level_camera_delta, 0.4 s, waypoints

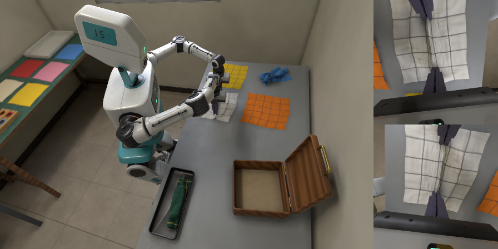R 27 1034 906, 0 100 0, 97 0 -25, 2. L 66 1034 1058, 0 100 0, -97 0 25, 2. Base. Camera 1052, -11 77 62, 99 15 0

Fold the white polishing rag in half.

R498478500500499500502 L498478499500500500498 B500500500
